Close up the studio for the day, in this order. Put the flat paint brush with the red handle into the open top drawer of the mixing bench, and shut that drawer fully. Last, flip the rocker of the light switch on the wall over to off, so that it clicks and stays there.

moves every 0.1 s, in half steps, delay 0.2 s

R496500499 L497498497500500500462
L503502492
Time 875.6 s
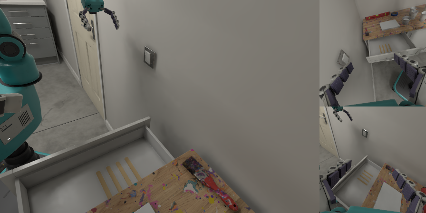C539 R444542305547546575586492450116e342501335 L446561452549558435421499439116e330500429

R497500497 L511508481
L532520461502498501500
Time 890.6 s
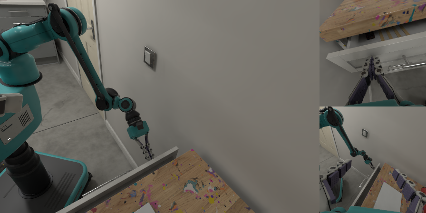C539 R444542305547546575586492450116e341500335 L513662356550552431419500441000e421553416

L554502422
L539500442494498493500
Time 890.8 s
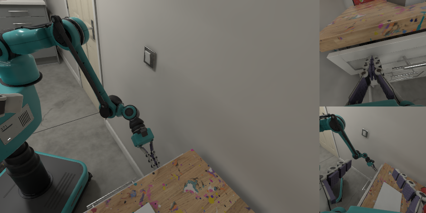C539 R444542305547546575586492450116e341500335 L519662348552544427419500441000e423561413

L526498458
L516498474
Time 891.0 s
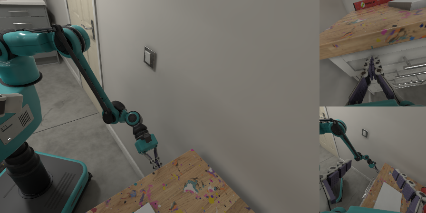C539 R444542305547546575586492450116e341500335 L524662341554541426419500441000e423565410

L508498484
L505498491
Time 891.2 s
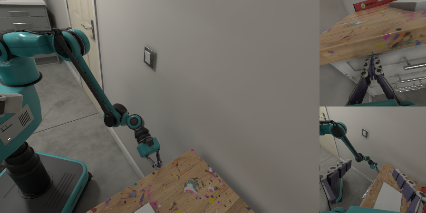C539 R444542305547546575586492450116e341500335 L525662340554541426419500441000e423566409

L503498492
hold
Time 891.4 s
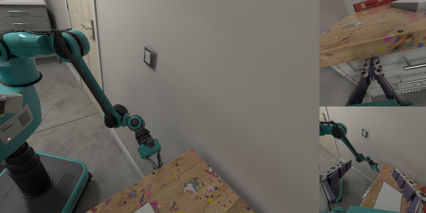C539 R444542305547546575586492450116e341500335 L525662339554541427419500441000e423566409

hold
L493492506504498500500
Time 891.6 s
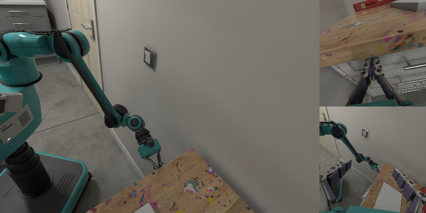C539 R444542305547546575586492450116e341500335 L525662339554541427419500441000e423566409

L485484524508496501500
L470466553519494501500
L459448581527490502500
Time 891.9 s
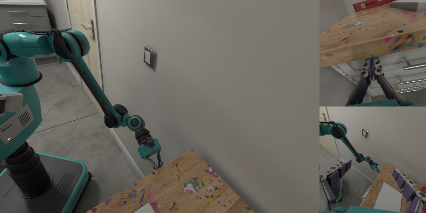C539 R444542305547546575586492450116e341500335 L525662339554542427420501440000e422564409

L452432600533488502500
L450426607537486503500
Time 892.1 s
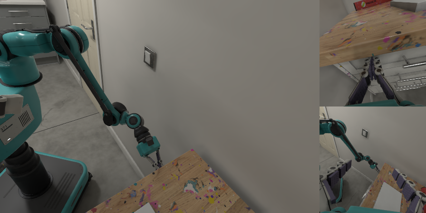C539 R445542304547546575586492450116e341500335 L523659344555546430421504439000e420556411

L451422610539486504500
L453420610540486502500
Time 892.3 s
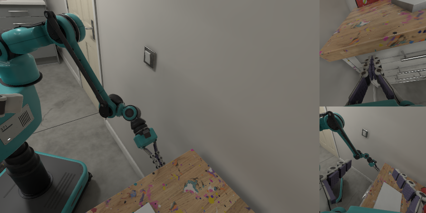C539 R444542305547546575587492450116e341500335 L519654353558552437423509437000e416545413

L456418614540486502500
L456418614540486502500
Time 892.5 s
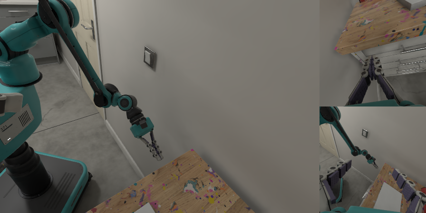C539 R444542305547546575587492450116e341500335 L514646364560561448426517435000e410535416

L456416614539486504500
L456416612540486502500
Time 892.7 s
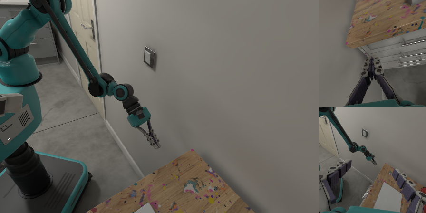C539 R444542305547546575587492450116e341500335 L511639374561566457428524435000e404526420

L456414612542486503500
L456414612542486503500
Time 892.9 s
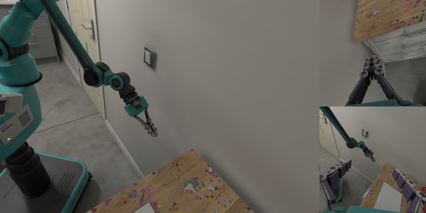C539 R444542305547546575587492450116e341500335 L508634381562570465430529435000e396519423

L456414614540484502500
L456414614540484502500
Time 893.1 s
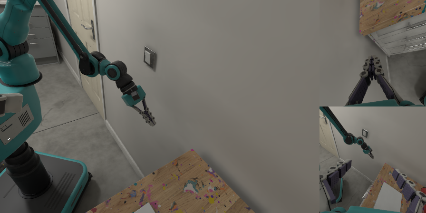C539 R444542305547546575587492450116e341501335 L505627390562574475432536436000e388512425

L456414614540486502500
L456414612540486502500
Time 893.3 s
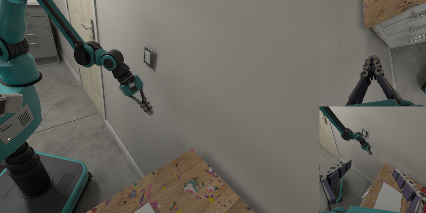C539 R444542305547546575587492450116e341501335 L501618402563577489435544438000e380508428

L458414613540486502500
L456414612542484503500
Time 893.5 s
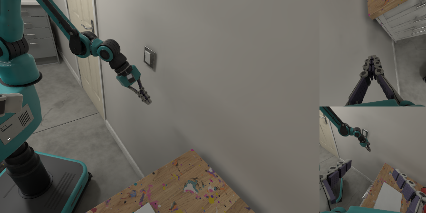C539 R444542305547546575587492450116e341501335 L498613409562578497436549440000e373504431

L456414614542484503500
L456414614542486503500
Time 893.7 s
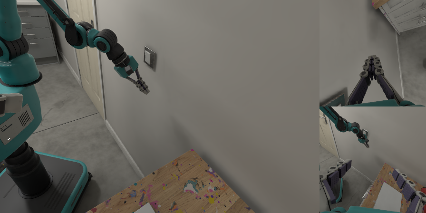C539 R444542305547546575587492450116e341501335 L494605421561578511438556445000e366502433

L457416610540486502500
L460420602538486501500
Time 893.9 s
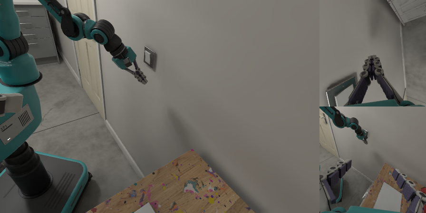C539 R444542305547546575587492450116e342501335 L491599428560577519440560448000e360500434

L466436581530488500500
L474452559523492500500
